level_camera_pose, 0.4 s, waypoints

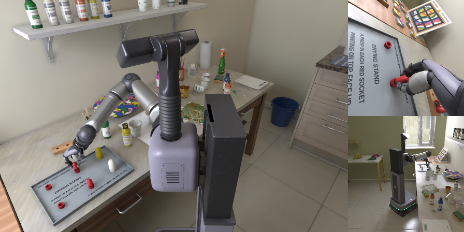R -468 734 719, 0 100 0, -100 0 9, 15, tips 12 25 104, 20 52 105, 5 53 105, -8 36 47. Base. Camera 784, -1 55 83, 100 2 0
R383684430500600500400500509015t500500500i500500500m500500500r500500500 B500500500

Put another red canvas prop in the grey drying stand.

R383687430500600500400500509001t501513497i499495499m500494498r500499501
